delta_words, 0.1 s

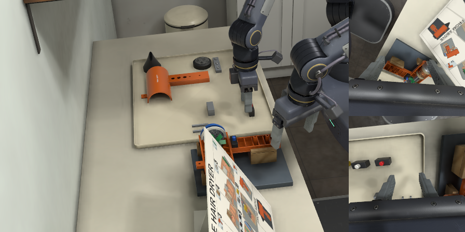R 124 961 1388, 0 100 0, 7 0 -100, 49. L 199 833 1061, -11 98 18, -85 0 -53, 90. Base. Camera 1810, -5 58 81, 100 9 0

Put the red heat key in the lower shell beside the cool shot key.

R right 11 down 13 away 39 tipaway 0 L right 0 tipaway 0
